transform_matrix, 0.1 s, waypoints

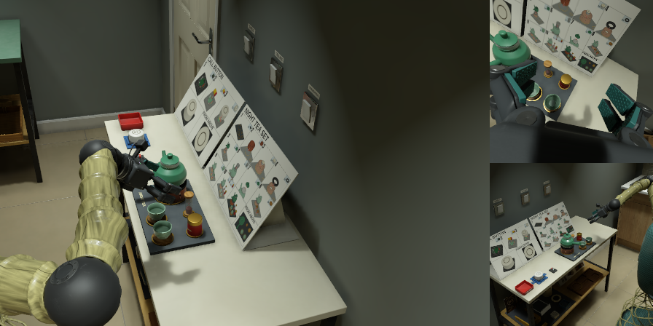R 635 -215 242, 77 1 -64, 2 -100 1, 112. Base. Camera 125 -1215 1099, 51 65 -57, 82 -57 7
matrix: 0.640 0.017 0.768 0.635 0.015 -1.000 0.010 -0.215 0.768 0.005 -0.640 0.242; gripper: 0.112
base: 0.000 0.000 0.000

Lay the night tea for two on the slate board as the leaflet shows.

done
